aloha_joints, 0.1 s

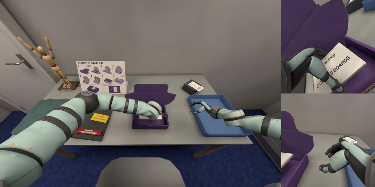R joints 26 90 -59 115 7 -11 135, 429 -321 176, 18 65 -74, 96 -27 0, 36, tips 12 15 105, 18 63 106, 3 64 105. L joints 74 14 -90 88 60 -93 129, 444 -73 113, 0 0 -100, -100 1 0, 81, tips 12 17 101, 18 -90 103, 3 -90 105. Torso joints 327. Base. Head 0 45. Camera 99 -4 686, 67 0 -74, 0 -100 0
[1.285, 0.239, -1.562, 1.529, 1.045, -1.620, 2.251, 1.00, 0.012, 0.017, 0.101, 0.018, -0.090, 0.103, 0.003, -0.090, 0.105, 0.461, 1.563, -1.034, 2.007, 0.114, -0.196, 2.358, 0.44, 0.012, 0.015, 0.105, 0.018, 0.063, 0.106, 0.003, 0.064, 0.105, 0.327, 0.000, 0.000, 0.000, 0.001, 0.785]

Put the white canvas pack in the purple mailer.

[1.283, 0.246, -1.563, 1.534, 1.038, -1.614, 2.250, 0.98, 0.011, 0.004, 0.104, 0.017, -0.079, 0.106, 0.003, -0.079, 0.106, 0.462, 1.563, -1.035, 2.007, 0.115, -0.197, 2.358, 0.44, 0.013, 0.016, 0.105, 0.017, 0.064, 0.105, 0.003, 0.063, 0.105, 0.327, 0.000, 0.000, 0.000, -0.001, 0.787]
